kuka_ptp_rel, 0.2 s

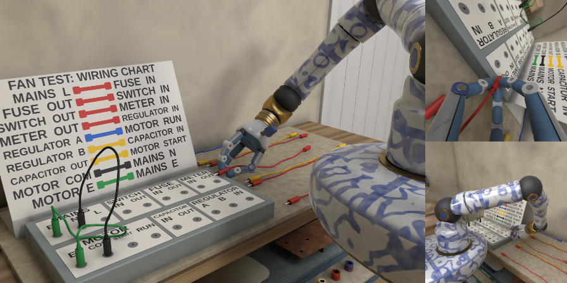R joints 48 72 38 97 19 45 -71, 498 56 62, 1 82 -57, 87 27 41, 11, tips 0 -15 146, 14 7 146, -7 7 144. Torso joints 591. Base. Camera -195 664 461, 73 -60 -34, -63 -77 0

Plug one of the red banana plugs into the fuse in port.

PTP_REL {A1 -0.11, A2 0.38, A3 -0.07, A4 -0.14, A5 -0.06, A6 -0.20, A7 -0.14}
GRIP(0.0)
SET_thumb({thumb_x 1.0, thumb_y -1.0, thumb_z 0.2})
SET_middle({middle_x -1.0, middle_y 0.8, middle_z 1.1})
